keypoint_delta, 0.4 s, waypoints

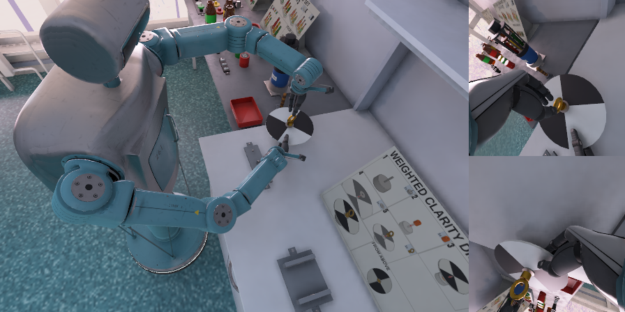R 251 774 611, 36 -1 93, 0 100 1, 0, tips 15 36 123, 21 49 124, 4 50 124. L 270 683 680, -1 97 -25, -7 -25 -97, 13, tips 15 -33 125, 21 -61 125, 4 -61 125. Base. Camera 825, 4 83 56, 100 -5 0

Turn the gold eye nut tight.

R500500500t504531485i497475485m500492496 L488510496535501505510501502t499500500i500500500m500499500 B500500500
